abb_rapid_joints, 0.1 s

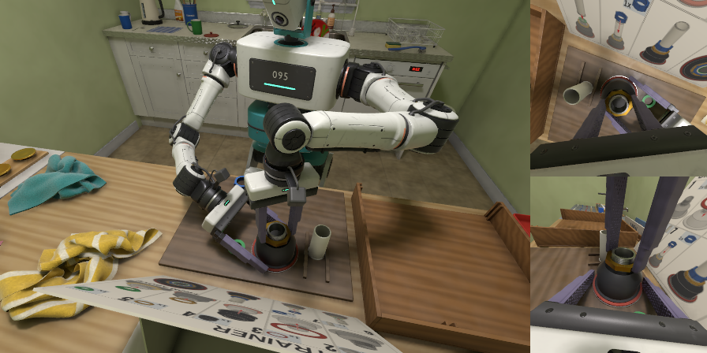R joints 47 11 -48 78 -93 56 -51, 527 142 846, 8 91 -41, 100 -9 0, 112. L joints 95 28 -85 80 -87 99 93, 529 147 910, 0 0 -100, 66 -75 0, 59. Torso joints 270. Base. Camera 847 240 1357, -70 -28 -66, -39 92 3
T_ROB_R: MoveAbsJ [47.1,11.0,-47.9,77.6,-92.8,55.7,-50.8], vmax, fine, tool0;
T_ROB_R: g_MoveTo 111.6;
T_ROB_L: MoveAbsJ [95.3,27.9,-84.7,79.7,-86.8,98.7,93.4], vmax, fine, tool0;
T_ROB_L: g_MoveTo 59.5;
Set_torso [270.3];
Set_base [0.0,0.0,0.0];

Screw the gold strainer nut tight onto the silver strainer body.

T_ROB_R: MoveAbsJ [47.1,11.1,-48.2,77.6,-93.2,55.8,-50.7], vmax, fine, tool0;
T_ROB_R: g_MoveTo 102.6;
T_ROB_L: MoveAbsJ [94.8,28.2,-84.2,80.1,-87.3,98.8,68.0], vmax, fine, tool0;
T_ROB_L: g_MoveTo 49.6;
Set_base [-0.2,0.0,0.0];
